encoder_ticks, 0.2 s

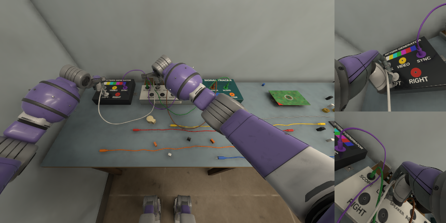R joints 80 -2 -54 54 20 -61 35, 664 56 871, 5 1 -100, 98 21 5, 0, tips 17 35 106, 19 56 107, 7 43 72, -10 40 64. L joints 58 45 -30 85 28 -66 40, 604 361 871, 4 2 -100, -95 -32 -5, 0, tips 17 -35 106, 20 -55 107, 7 -43 71, -10 -41 63. Torso joints 451. Base. Head 0 55. Camera 150 0 1325, 57 0 -82, 0 -100 0
2960,2029,1438,2659,2274,1357,2444,0,17,35,106,19,56,107,7,43,72,-10,40,64,2706,2555,1705,3013,2367,1294,2498,0,17,-35,106,20,-55,107,7,-43,71,-10,-41,63,451,0,0,2048,2049,2674

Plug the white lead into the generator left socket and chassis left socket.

2960,2028,1438,2658,2274,1358,2444,8,17,31,107,17,64,108,7,44,74,-10,40,65,2706,2555,1705,3013,2366,1295,2499,10,18,-30,108,17,-65,108,7,-43,74,-10,-40,66,451,0,0,2048,2049,2673
